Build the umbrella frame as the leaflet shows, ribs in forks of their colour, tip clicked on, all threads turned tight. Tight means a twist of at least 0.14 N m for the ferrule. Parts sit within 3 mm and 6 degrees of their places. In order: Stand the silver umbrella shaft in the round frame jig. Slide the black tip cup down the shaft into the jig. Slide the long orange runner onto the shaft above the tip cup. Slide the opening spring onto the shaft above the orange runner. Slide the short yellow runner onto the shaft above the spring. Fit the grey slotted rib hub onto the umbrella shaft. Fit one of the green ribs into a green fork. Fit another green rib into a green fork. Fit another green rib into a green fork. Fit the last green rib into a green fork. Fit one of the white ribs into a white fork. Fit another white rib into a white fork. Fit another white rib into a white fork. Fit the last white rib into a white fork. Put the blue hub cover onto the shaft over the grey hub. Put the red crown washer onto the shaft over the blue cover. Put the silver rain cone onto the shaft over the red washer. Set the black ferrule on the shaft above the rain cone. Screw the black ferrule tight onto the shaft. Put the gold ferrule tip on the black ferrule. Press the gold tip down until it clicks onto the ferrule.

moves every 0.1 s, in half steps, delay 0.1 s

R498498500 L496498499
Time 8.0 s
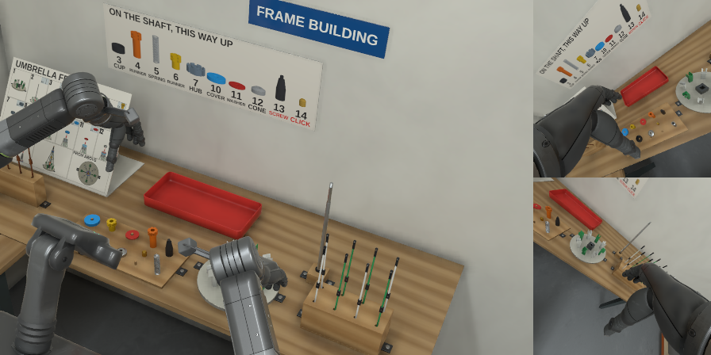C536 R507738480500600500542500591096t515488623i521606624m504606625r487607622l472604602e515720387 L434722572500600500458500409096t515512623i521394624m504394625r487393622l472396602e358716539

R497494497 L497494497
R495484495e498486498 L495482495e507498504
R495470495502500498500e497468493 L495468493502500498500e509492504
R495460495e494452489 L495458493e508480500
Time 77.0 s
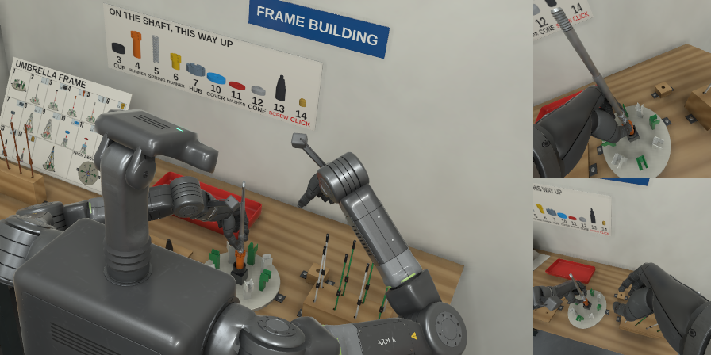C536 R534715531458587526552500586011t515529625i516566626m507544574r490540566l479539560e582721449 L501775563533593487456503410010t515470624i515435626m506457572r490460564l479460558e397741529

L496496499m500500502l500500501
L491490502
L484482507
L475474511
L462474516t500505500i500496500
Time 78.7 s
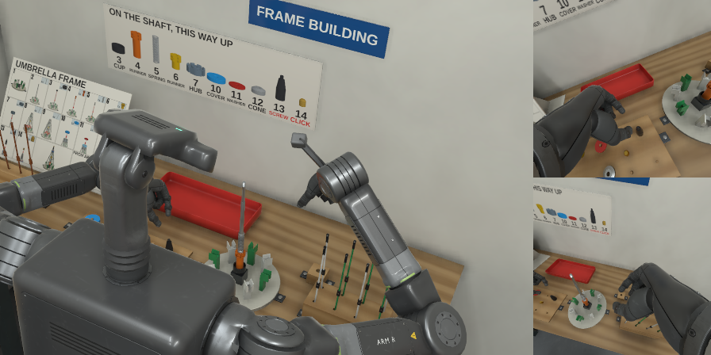C536 R533715531458587526552500586011t515529625i516566626m507544574r490540566l479539560e582721449 L449780589533593486456502410017t515475624i515431626m506456575r490460566l479461559e365727521

L409522544500500502500
L411520544
L412522540
L421526536
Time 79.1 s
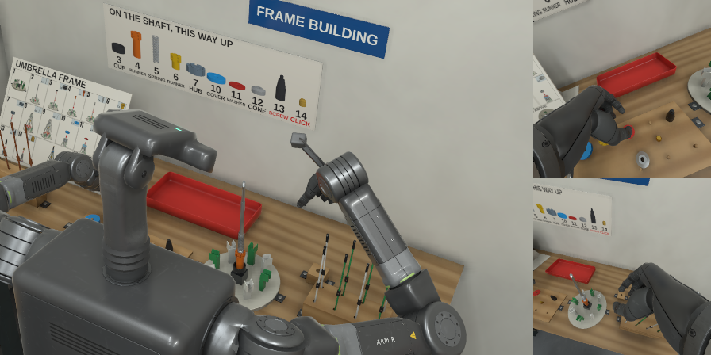C536 R533715531458587526552500586011t515529625i516566626m507544574r490540566l479539560e582721449 L429785599533593485457501410017t515475624i515431626m506456575r490460566l479461559e362726519

L438526530
L459524518
L480520506500500502500
L492512500
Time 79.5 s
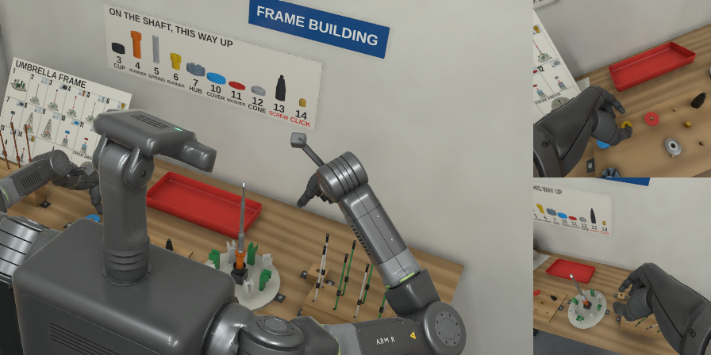C536 R533715531458587526552500586011t515529625i516566626m507544574r490540566l479539560e582721449 L415791606533593485457501410017t515475624i515431626m506456575r490460566l479461559e364729520

hold
hold
hold
hold
L502496498
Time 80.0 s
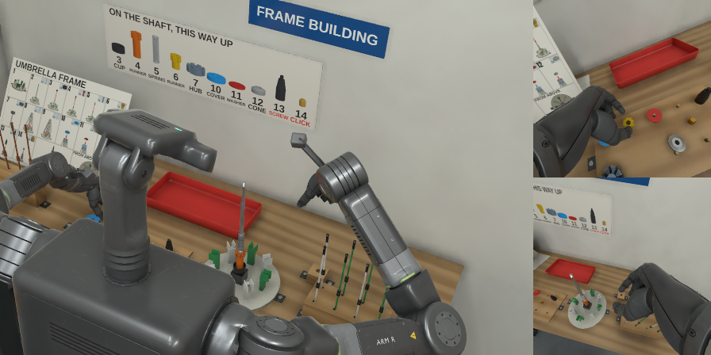C536 R533715531458587526552500586011t515529625i516566626m507544574r490540566l479539560e582721448 L414793606532593485457500410017t515475624i515431626m506456575r490460566l479461559e365730520

hold
L505496497
hold
L500496498
hold
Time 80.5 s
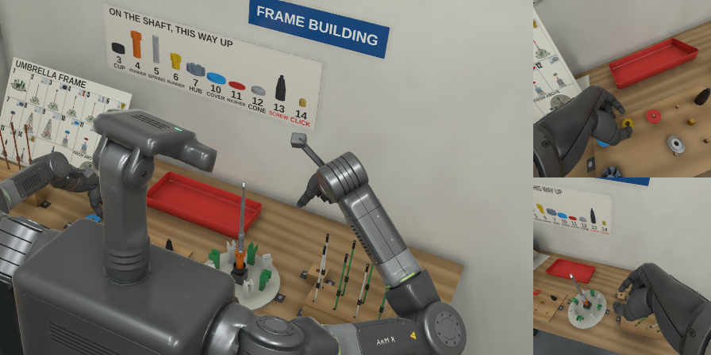C536 R533715531458587526552500586011t515529625i516566626m507544574r490540566l479539560e582721448 L415793606532593485457500410017t515475624i515431626m506456575r490460566l479461559e365730520

L500498498
L502504498
L503510497
L503518497
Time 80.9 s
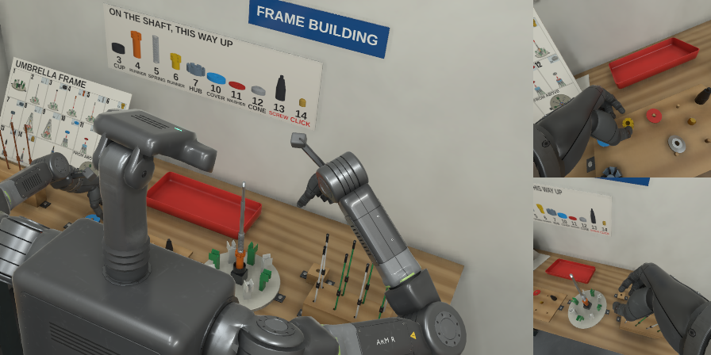C536 R533714531458587526552500586011t515529625i516566626m507544574r490540566l479539560e582721449 L415794606532593485457500410017t515475624i515431626m506456575r490460566l479461559e366731520

L501524496e511508504
L500526498e513508505
L500520498500500500500e513510505
L501514496e508510502
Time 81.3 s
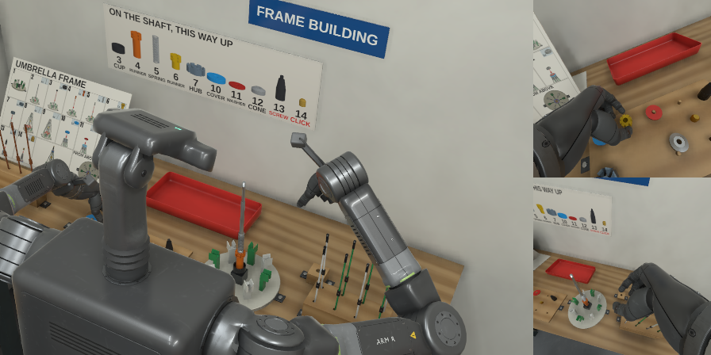C536 R533714531458587526552500586011t515529625i516566626m507544574r490540566l479539560e582720448 L415800606532593485457500410017t515475624i515431626m506456575r490460566l479461559e368732520

L500506498e504504501
hold
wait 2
Lt500494500i500507500
hold
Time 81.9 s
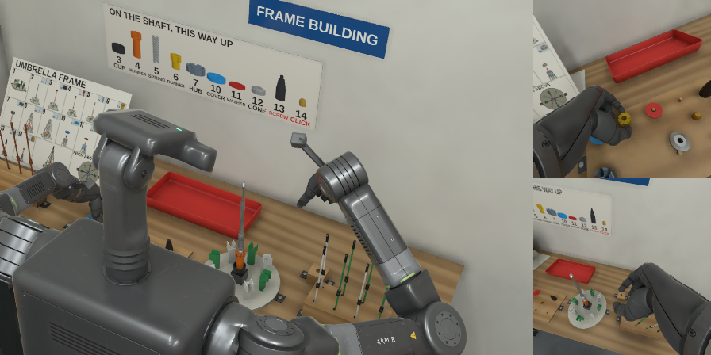C536 R533714531458587526552500586011t515529625i516566626m507544574r490540566l479539560e582721448 L415801606532593484457500410017t515475624i515431626m506456575r490460566l479461559e369733521

Lt500494500i501508500
Lt500498500i500505499
Lt500494498i501508497m500500499r500500499l500500499
Lt501489497i502512496m500500497r500500497l500500497
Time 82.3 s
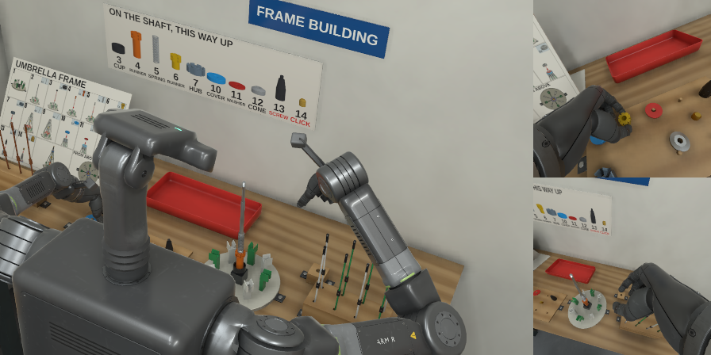C536 R533714531458587526552500586011t515529625i516566626m507544574r490540566l479539560e582721448 L415801606532593484457500410011t515472625i515436627m506456574r490460566l479461559e369733521

Lt501486496i502512496l501500497
Lm500500497r500500497
Lm500500497r500500497l501499498
Lt502488497m500500497l500500498
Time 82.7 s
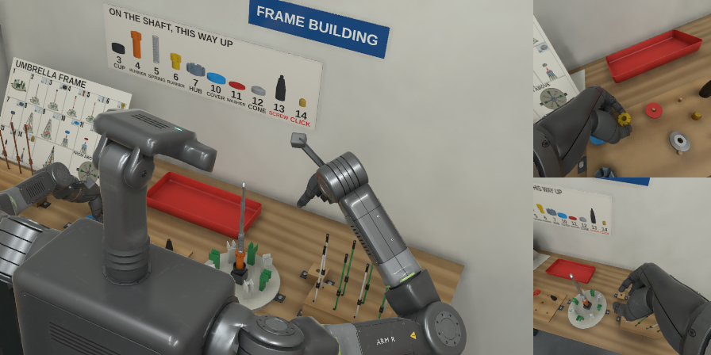C536 R533715531458587526552500586011t515529625i516566626m507544574r490540566l479539560e582721448 L415801606532593484457500410010t515472624i515438626m506456571r490460562l479461556e369733521

Lm500500497r500500497l500500498
L500492498m500500497r500500497l500500498
L500486498
L501472496t501488497m500500497r500499498l500499498
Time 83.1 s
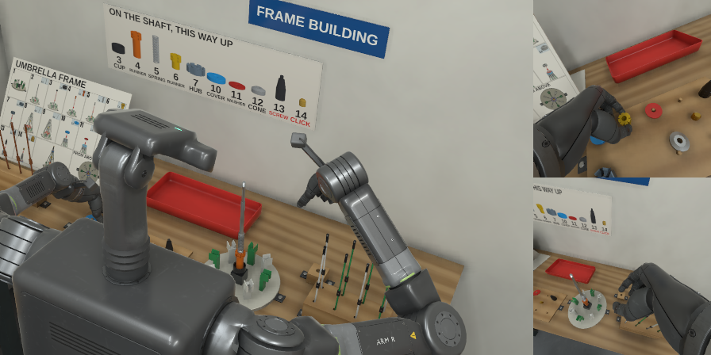C536 R533715531458587526552500586011t515529625i516566626m507544574r490540566l479539560e582721448 L415801606532593484457500410010t516472625i515438626m507456567r490460559l479460553e369733521

L503456495500502500500
L510440492m500500497
L524428485r499499499l500499499
L538420475
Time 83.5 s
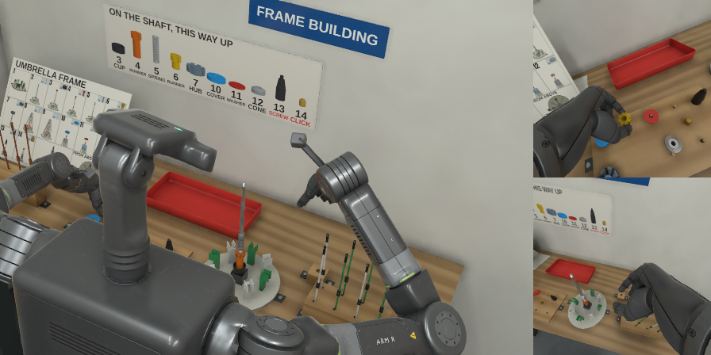C536 R533714531458587526552500586011t515529625i516566626m507544574r490540566l479539560e582721448 L416791605532593484456500410010t515472625i515438626m507456564r490459557l478459552e365730520

L552416466m500499499r500499499
L566420459
L575428457r500498499
L579436454
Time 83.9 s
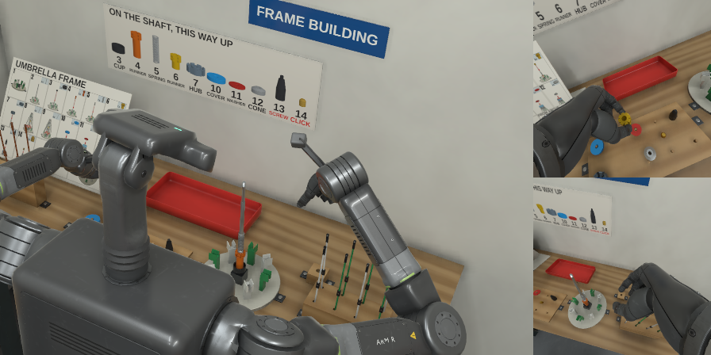C536 R533714531458587526552500586011t515529625i516566626m507544574r490540566l479539560e582721448 L428775598532593484456500410011t516472625i515438626m507455563r490458556l478458551e359722519

L582436452e504482511
L582436452
L581436454
L583436454
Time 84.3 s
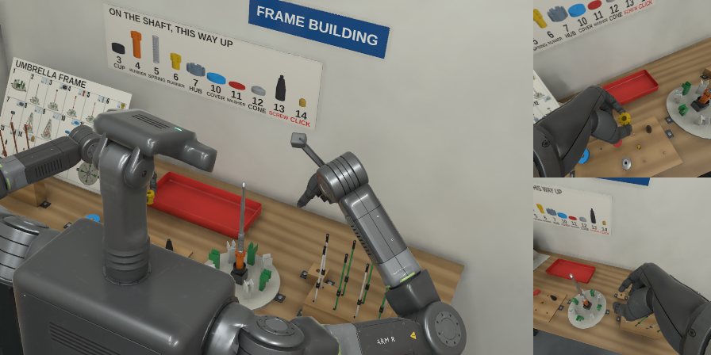C536 R533715531458587526552500586011t515529625i516566626m507544574r490540566l479539560e582721448 L445761588532593484456500410011t515472625i515438626m507455563r490457556l478458551e360718521

L585434457
L585432459
L584432461
L584432463
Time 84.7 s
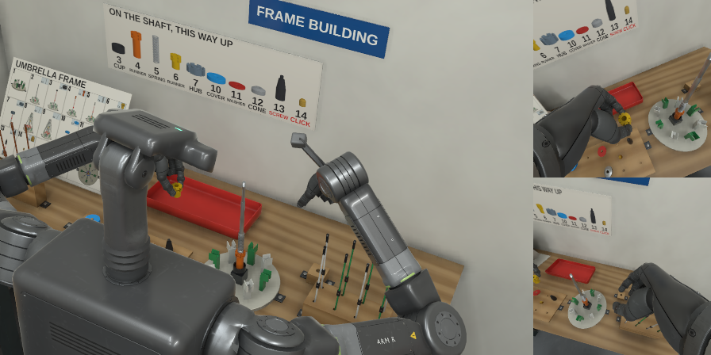C536 R533715531458587526552500586011t515529625i516566626m507544574r490540566l479539560e582721449 L463748579532593484456500410011t515472625i515438626m507455563r490457556l478458551e368719527

L582432462
L581432464e570482537
L581434464e574476536
L581436464
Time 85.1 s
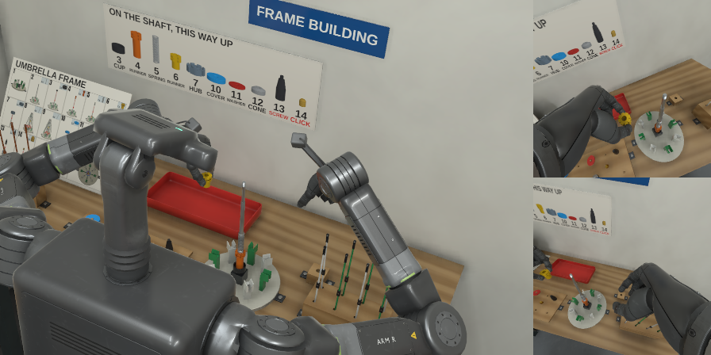C536 R533714531458587526552500586011t515529625i516566626m507544574r490540566l479539560e582720448 L481733572532593484456500410011t516472625i515438626m507455563r490457556l478458551e382717535

L579438464
L568450468
L550470476t500487497
L530490486500500498500
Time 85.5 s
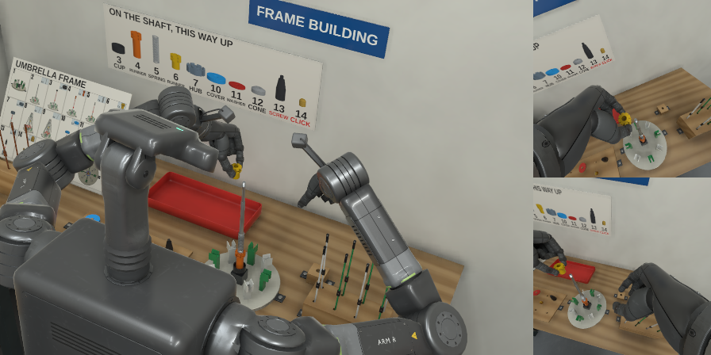C536 R534715531458587526552500586011t515529625i516566626m507544574r490540566l479539560e582721448 L497722565532593484456500410011t515472625i515438626m507455563r490457556l478458551e398712541

L512502492
L501508496
hold
hold
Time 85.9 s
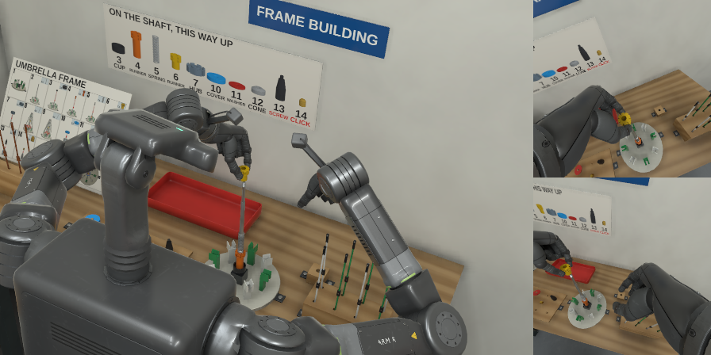C536 R533714531458587526552500586011t515529625i516566626m507544574r490540566l479539560e582721448 L500723564532593484456500410011t515472625i515438626m507455563r490457556l478458551e402712541

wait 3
L498498500
L496498499
hold
L498498498
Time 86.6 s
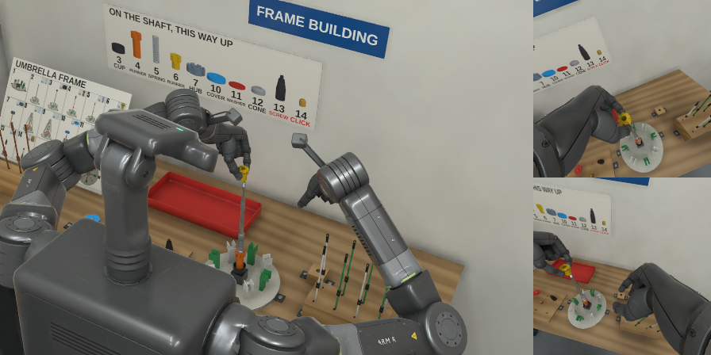C536 R534715531458587526552500586011t515529625i516566626m507544574r490540566l479539560e582721448 L500723564533593484456500410011t515472625i515438626m507455563r490457556l478458551e402712541

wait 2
L500498498t502487496
L502502500498500502500
L504504501
L504506501498498502500
L502508498498498502500
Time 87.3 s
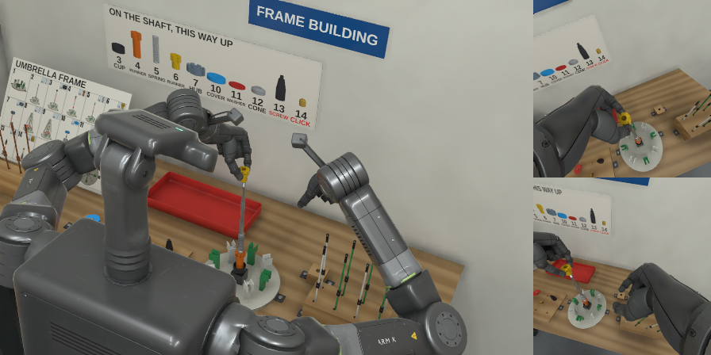C536 R533715531458587526552500586011t515529625i516566626m507544574r490540566l479539560e582721448 L500724564532593483456499410010t515471624i515437626m507455563r490457556l478458551e403712541

L500510498
L498508498
L498506498
hold
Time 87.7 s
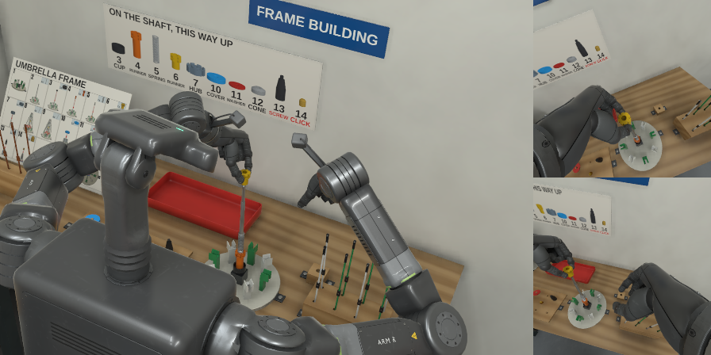C536 R534715531457587526552500586011t515529625i516566626m507544574r490540566l479539560e582721448 L501726564531593482457497410010t515471624i515437626m507455563r490457556l478458551e403713541

hold
hold
L498512498
L498530498
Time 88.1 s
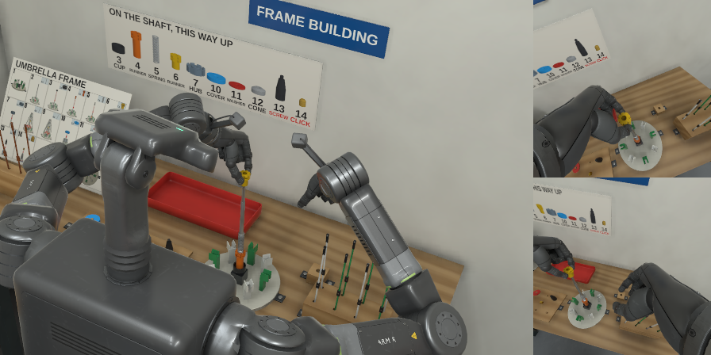C536 R534715531458587526552500586011t515529625i516566626m507544574r490540566l479539560e582721448 L501727564531593482457498410010t515471624i515437626m507455563r490457556l478458551e403714541

L498554498
L498570500e484532488
L498588500502502498500e481538486
L498596500
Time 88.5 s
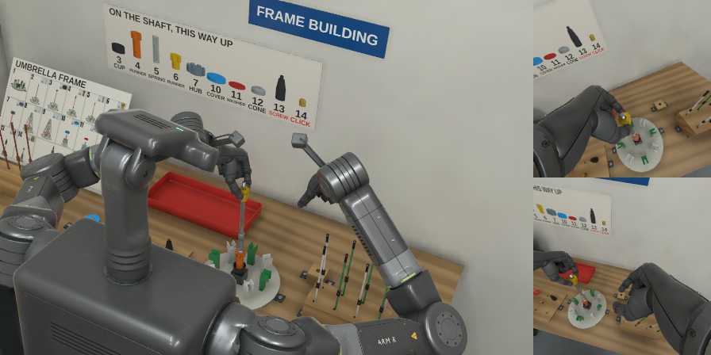C536 R534714531457587526552500586011t515529625i516566626m507544574r490540566l479539560e582721448 L501740564531593482456498410010t515471624i515437626m507455563r490457556l478458551e401719539

L498592498
L500578498
L498558498
L498538498
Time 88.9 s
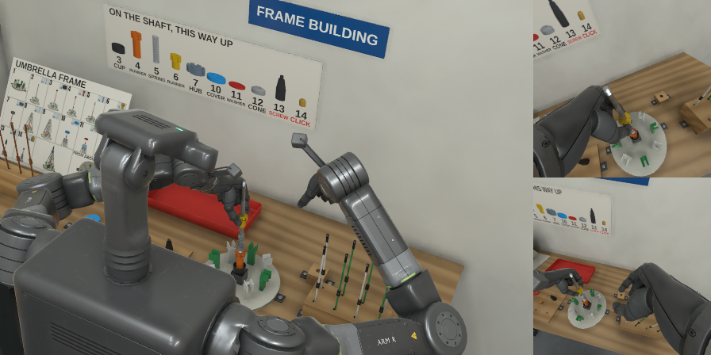C536 R534715531458587526552500586011t515529625i516566626m507544574r490540566l479539560e582721448 L501759564532593483456498410010t515471624i515437626m507455563r490457556l478458551e398728536

L500518498
L500508498
hold
L498500500502500500500
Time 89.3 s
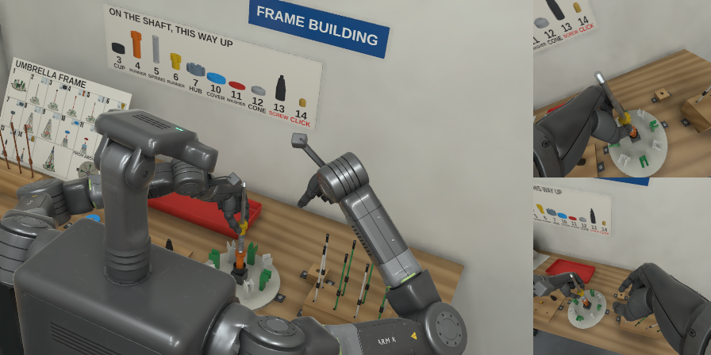C536 R533714531458587526552500586011t515529625i516566626m507544574r490540566l479539560e582721448 L501763564532593483456499410010t515471624i515437626m507455563r490457556l478458551e398731534

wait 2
Lt501491498i501509498
Lt500497499i500503499
Lt500501500i500499500
Lt500501500i500499500
Lt500502500i500498500
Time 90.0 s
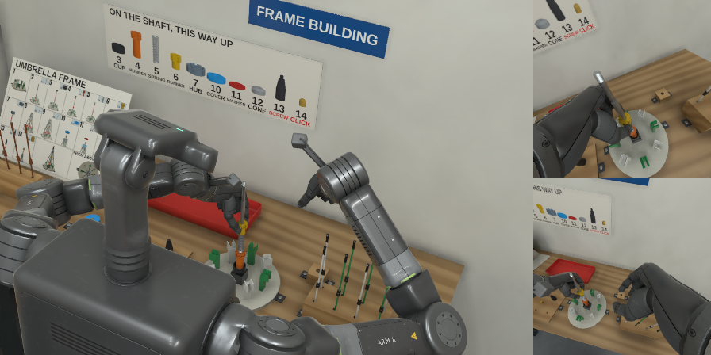C536 R533715531457587526552500586011t515529625i516566626m507544574r490540566l479539560e582721448 L501763564532593484456499410012t516472624i515436626m507455563r490457556l478458551e397731534

Lt500502500i500498500
Lt500504500i500495500m500500502r500501501l500501501
Lt500503500m500499504r500501502l500501504
Lt500501500m500502507r500502506l500501503
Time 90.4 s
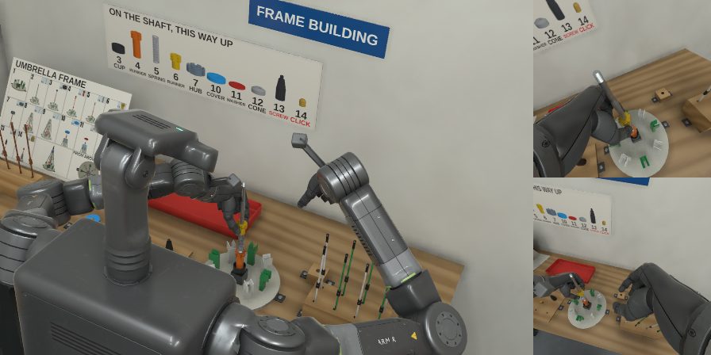C536 R533715531457587526552500586011t515529625i516566626m507544574r490540566l479539560e582721448 L501763564532593484456499410016t515475624i515433626m507455563r490457556l478459551e397731534

Lm500502508r500501504l501501505
Lm500502505r500501507l501501504
Lm500500503r500501505l501501504
L498496498m500500502r500501503
